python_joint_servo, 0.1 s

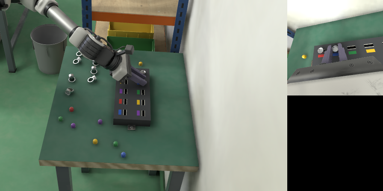R joints -61 96 102 116 140 48 108, 853 13 845, 78 -10 -62, -13 -99 0, 19. Torso joints 558. Camera 577 -927 1701, 21 69 -69, 97 -22 8
arm.servo_j([-1.065, 1.671, 1.783, 2.018, 2.452, 0.842, 1.884])
arm.gripper.move(0.019)
torso.move(0.558)

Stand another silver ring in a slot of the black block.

arm.servo_j([-1.064, 1.671, 1.783, 2.018, 2.451, 0.843, 1.885])
arm.gripper.move(0.026)
